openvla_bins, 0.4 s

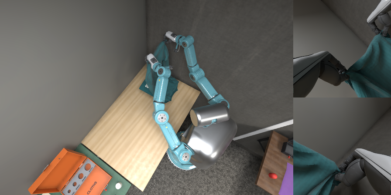R 141 -460 1166, -37 0 93, -59 -77 -23, 0, tips 15 29 123, 21 43 123, 4 44 124. L 11 -272 1072, -32 -10 94, 46 85 24, 0, tips 17 -35 124, 22 -50 126, 4 -46 125. Base. Camera 1385, -2 -42 -91

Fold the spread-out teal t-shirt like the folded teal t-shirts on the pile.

128 128 128 128 128 128 0 128 128 128 128 128 128 128 128 128 128 128 128 128 128 128 0 128 128 128 128 128 128 128 128 128 128 128 128
